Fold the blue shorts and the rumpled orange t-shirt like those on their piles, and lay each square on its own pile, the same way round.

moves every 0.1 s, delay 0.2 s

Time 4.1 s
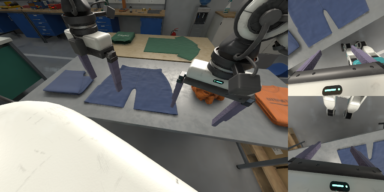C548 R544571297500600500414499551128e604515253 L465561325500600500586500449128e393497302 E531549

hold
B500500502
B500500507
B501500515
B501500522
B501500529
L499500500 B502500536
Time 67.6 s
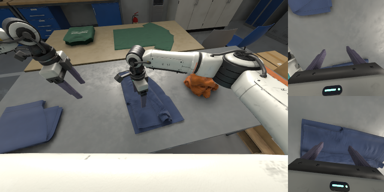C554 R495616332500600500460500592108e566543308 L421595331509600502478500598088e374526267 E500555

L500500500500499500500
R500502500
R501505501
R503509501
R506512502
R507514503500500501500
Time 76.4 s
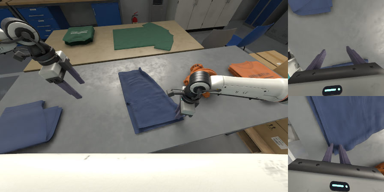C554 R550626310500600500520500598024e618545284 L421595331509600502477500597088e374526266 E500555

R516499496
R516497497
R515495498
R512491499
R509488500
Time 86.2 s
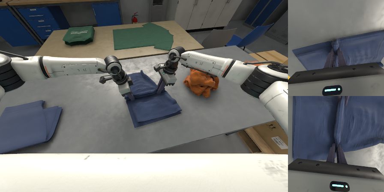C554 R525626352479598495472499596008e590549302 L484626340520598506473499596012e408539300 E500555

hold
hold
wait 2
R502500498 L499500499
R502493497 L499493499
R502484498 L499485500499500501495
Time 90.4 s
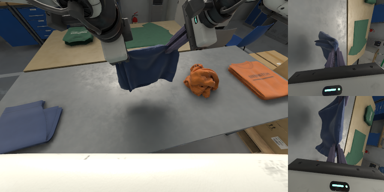C554 R526553352464578551478440577007e615523287 L485553340502577563479439576008e408498291 E500555

hold
hold
hold
hold
hold
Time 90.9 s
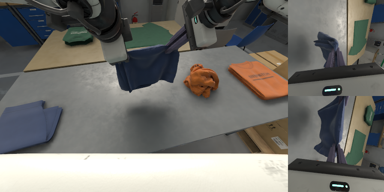C554 R526553352464578551478440577007e615523287 L484553340502577563479439576008e408498291 E500555

hold
hold
hold
hold
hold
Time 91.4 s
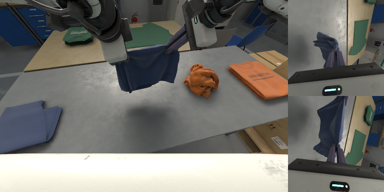C554 R526553352464578551478440577007e615523287 L484553340502577563479439576008e408498291 E500555

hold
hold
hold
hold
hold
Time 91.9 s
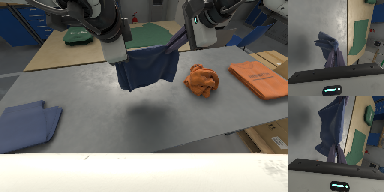C554 R526553352464578551478440577007e615523287 L484553340502577563479439576008e408498291 E500555

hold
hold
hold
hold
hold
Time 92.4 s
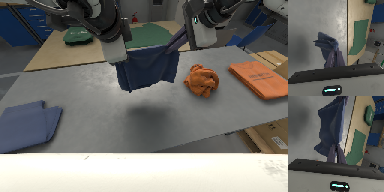C554 R526553352464578551478440577007e615523287 L484553340502577563479439576008e408498291 E500555

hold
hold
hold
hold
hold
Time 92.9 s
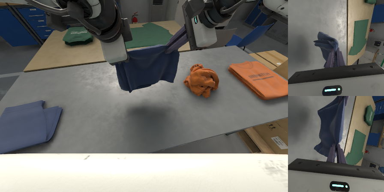C554 R526553352464578551478440577007e615523287 L484553340502577563479439576008e408498291 E500555

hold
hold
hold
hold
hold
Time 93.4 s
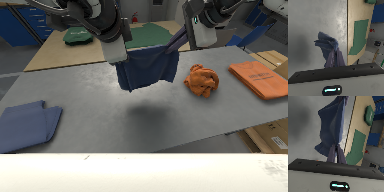C554 R526553352464578551478440577007e615523287 L484553340502577563479439576008e408498291 E500555

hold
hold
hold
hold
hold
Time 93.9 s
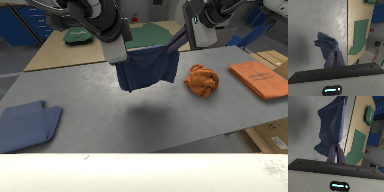C554 R526553352464578551478440577007e615523287 L484553340502577563479439576008e408498291 E500555

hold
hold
B499500497
B497500490
B495500481
L501499499 B494500473
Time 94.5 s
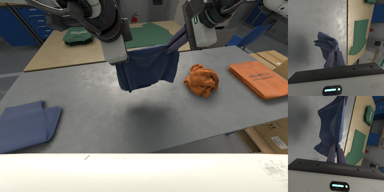C554 R526553352464578551478440577007e616523287 L484553340502577563479439576008e408498291 E500555

B492500465
R501500500 B489501457
R501499499 L501499499 B487501450
B486501444
L501499500 B485501438
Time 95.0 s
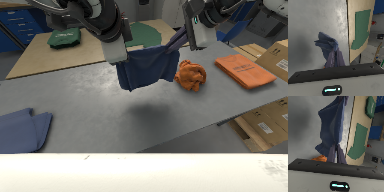C554 R526553352464578551478440577007e617523284 L484553340502578563479439576008e409498292 E500555

R501500500 B484501433
L500500499500501500500 B482501428
B481501425
L500499499 B481501422
B481501421
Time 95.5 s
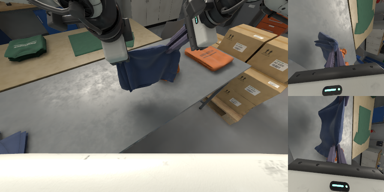C554 R526553352464578551478440576007e616523287 L485553340502578563479439576008e408498291 E500555

R500500500500501500500 B480502420
B480502419
R500499499 L500499499 B480501420
B481501422
B482501425
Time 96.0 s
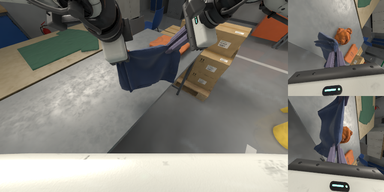C554 R526553352464578551478440577007e618523282 L485553340503578563479439576008e410498293 E500555

B482501429
B483501433
B485501438
L499500500 B486501444
R499500501 B488501450
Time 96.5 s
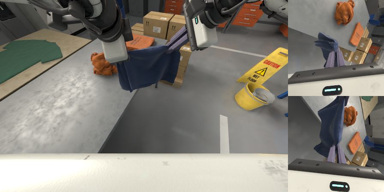C554 R526553352464578551478439576007e616523287 L485553340502578563479439576008e408498291 E500555

B489501457
B491500464
R499500500 B493500472
L499499500 B496500481
B498500490
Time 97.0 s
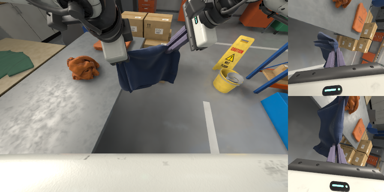C554 R526553352464578551478439576007e617523285 L485553340503578563479439576008e409498292 E500555

L498500500500500500500 B498500497
R499499500 B493500500
B484500500
B474500500
B465500500
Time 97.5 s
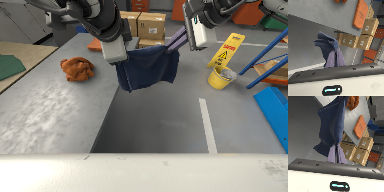C554 R526553352464578551478440577007e615523287 L484553340503578563479439576008e408498290 E500555

B457500501
B450500501
B445500500
B440500500
B436500501
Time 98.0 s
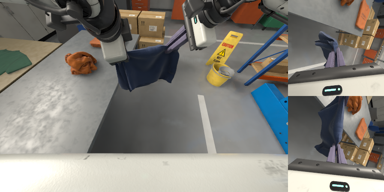C554 R526553352464578551478440577007e615523287 L484553340503578563479439576008e408498291 E500555

B434500501
B433500501
B433500501
B435500500
B438500500
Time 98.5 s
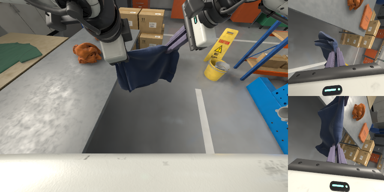C554 R526553352464578551478439577007e615523284 L484553340503578563479439576008e408498287 E500555

B442500501
B448500501
B454500500
B462500500
B470500500
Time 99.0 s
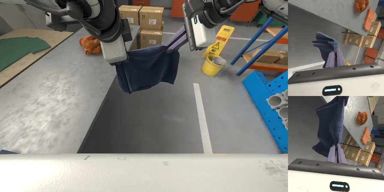C554 R526553352464578551478439576007e615523288 L484553340503577563479439576008e408498291 E500555

B479500500
B488500500
B496500502
B500500506
R500501501500499500500 B501500512
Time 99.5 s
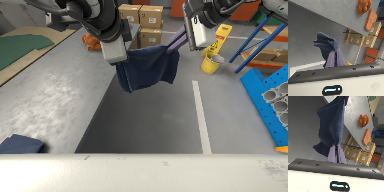C554 R526552352464578551478439576007e615523288 L484553340503577563479439576008e408498291 E500555

R500500500 B500500520
B500500528
R499499500 B500500534
B500500541
B499500547
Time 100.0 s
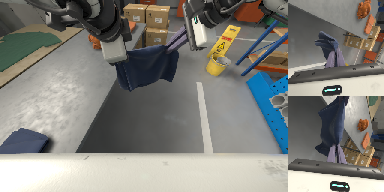C554 R526553352463578551477439576007e615523287 L484553340502578563479439576008e408498291 E500555

L499499499 B499500553
R499499499 B500500558
B500500564
L499500500500499500500 B500500568
B500500572
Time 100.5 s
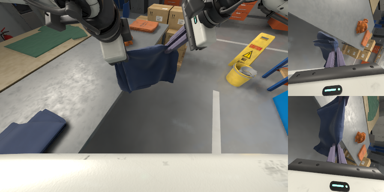C554 R526553352463578551477439576007e613523290 L484553340503578563479439576008e406498289 E500555

B500500575
R500500500 B500500578
B500500580
B500500581
B500500581
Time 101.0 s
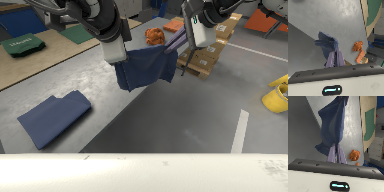C554 R525553352463578551477440576007e613523291 L484553339502578563478439576008e405498288 E500555

B500500581
B500500581
B500500580
B500500578
B500500575
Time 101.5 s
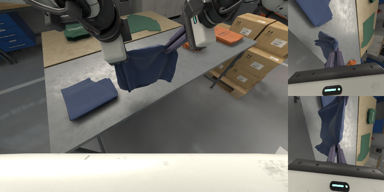C554 R525553352463578551478440576007e615523288 L484553339502578563478439576008e408498291 E500555

B500500572
B500500568
B500500564
B500500559
B500500553
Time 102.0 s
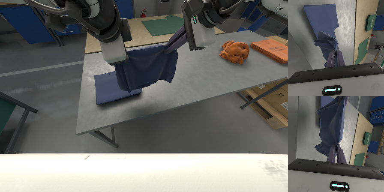C554 R525553352464578551478440576007e613523291 L484553339502578563478439576008e406498288 E500555

B500500547
L501499500 B500500541
B500500534
B500500528
R501499500 B500500521
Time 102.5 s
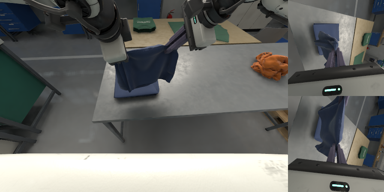C554 R525553352464578551478440576007e615523288 L484553340502578563478439576008e408498291 E500555

B500500513
R502500500 L501500500 B500500505
hold
hold
hold
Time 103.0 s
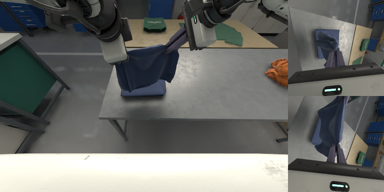C554 R526553352464578551478439576007e615523288 L484553340502578563478439576008e408498291 E500555

hold
hold
hold
hold
hold
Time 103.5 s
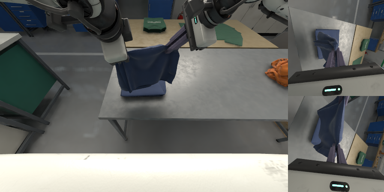C554 R526553352463578551478439576007e615523287 L484553340502578563478439576008e408498291 E500555

hold
hold
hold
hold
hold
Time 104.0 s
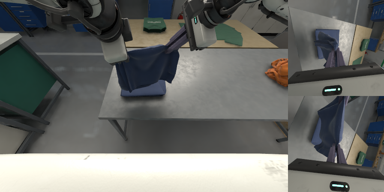C554 R526553352463578551478439576007e615523287 L484553340502578563478439576008e408498291 E500555

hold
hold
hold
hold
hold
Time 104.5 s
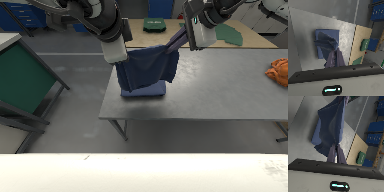C554 R526553352463578551478439576007e615523287 L484553340502578563478439576008e408498291 E500555

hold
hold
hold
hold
R500499505501500500500 L499500506501500500500
R499499512501501500500 L498499514501501500500
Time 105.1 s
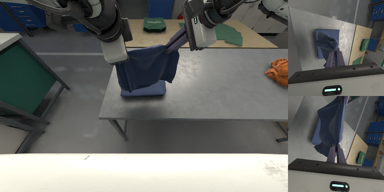C554 R526553352463578551478439576007e615523287 L484553340502578563478439576008e408498291 E500555

R498500518502502500500 L497499522502502500500
R498500523503503500500 L496499527503502500500
R498499525503503501500 L497499529503502500500
R498499525503502501500 L497499529503503500500
R498499525504502500500 L496499529504503500500
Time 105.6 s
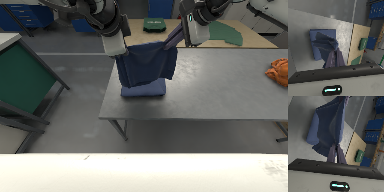C554 R525553361465576555481437575007e613523290 L483553350504576565481437575008e407500292 E500555

R497499524504503500500 L496499529504503500500
R497499524504503501500 L496498529504503500500
R498499525504503501500 L496499529504502500500
R498499525504503501500 L497499529504502500500e502503502
R497499525504503501500 L497499529504503501500
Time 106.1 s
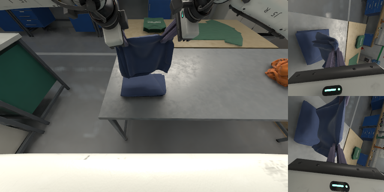C554 R523553375467572561485432572007e607524294 L481552366507572569486432572008e406505293 E500555

R497499525504503501500 L496498529504503501500
R497499525504503500500 L496499529504503500500
R497500525504503500500 L496501529503503500500
R497501524503503500500 L496501529503503500500
R498502524503503500500 L497502528504503500500
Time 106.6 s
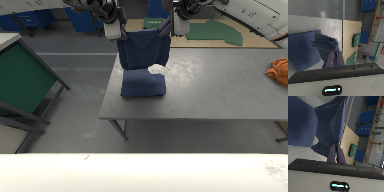C554 R522552387469568567490428569007e600525299 L479552381510568573490428569008e407508295 E500555

R497503524503503501500 L497502528504502500500
R497504524504503501500 L496504528504502500500
R497504524504503500500 L496504528504503500500
R497505524504503500500 L496505528503503500500
R497506523504503500500 L497505527504503500500
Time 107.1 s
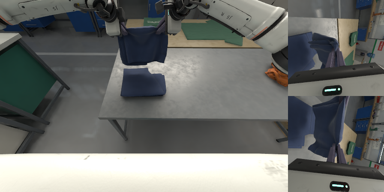C554 R520554402473564572494424565007e592527303 L477554399514564576494424565008e410512298 E500555

R498505518503502500500 L498505522504502500500
R498503512502502500500 L498503515503502500500
R500501506502501500500 L499501507
hold
L500499500
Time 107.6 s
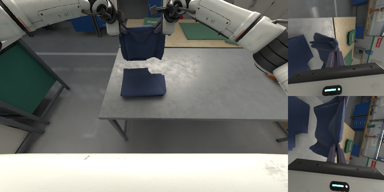C554 R519557412476561576497422562007e584528305 L475557411517560578497421562008e414517301 E500555

R500499500
hold
hold
hold
hold
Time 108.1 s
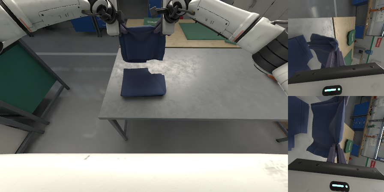C554 R519557413476560576497421561007e584529306 L475557411518560578497421562008e414518301 E500555

hold
hold
hold
hold
hold
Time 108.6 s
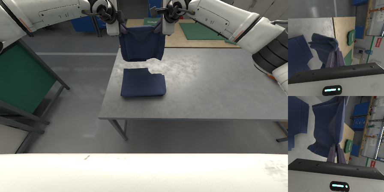C554 R519557413476560576497421561007e584529306 L475557411518560578497421562008e414518301 E500555

hold
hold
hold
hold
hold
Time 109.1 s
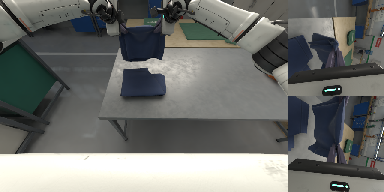C554 R519557413476560576497421561007e584529306 L475557411518560578497421562008e414518301 E500555

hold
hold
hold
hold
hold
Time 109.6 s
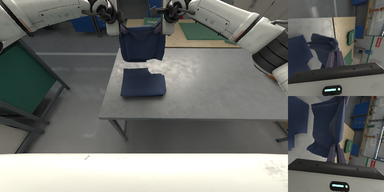C554 R519557413476560576497421561007e584529306 L475557411518560578497421562008e414518301 E500555

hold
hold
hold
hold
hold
